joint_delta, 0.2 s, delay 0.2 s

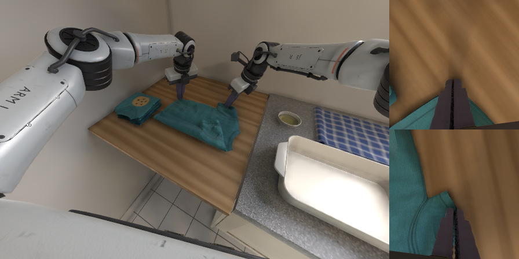R joints 103 5 -126 45 -47 57 -24, 670 -40 18, 22 28 -93, 79 -61 1, 4. L joints 100 8 -121 40 -77 74 -108, 686 203 17, 22 20 -96, 67 -75 0, 2. Torso joints 337. Base. Head 12 49. Camera 146 16 403, 65 13 -75, 20 -98 0

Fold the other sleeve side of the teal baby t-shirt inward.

R495497501491502506496497 L497498500495501499498502 B500500500
